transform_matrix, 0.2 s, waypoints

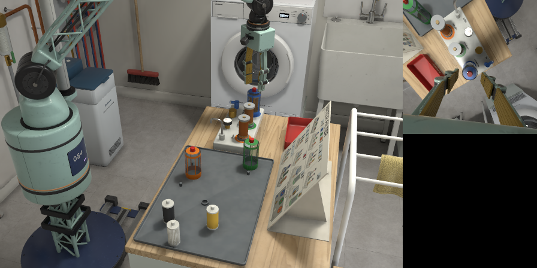R 762 426 194, 0 0 -100, -77 64 0, 73. Base. Camera 1035 -1215 1035, -25 79 -55, 96 29 -2
matrix: -0.643 -0.766 0.000 0.762 -0.766 0.643 0.002 0.426 -0.001 0.001 -1.000 0.194; gripper: 0.073
base: 0.000 0.000 0.000

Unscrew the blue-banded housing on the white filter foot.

matrix: -0.643 -0.766 0.000 0.762 -0.766 0.643 0.002 0.426 -0.001 0.002 -1.000 0.171
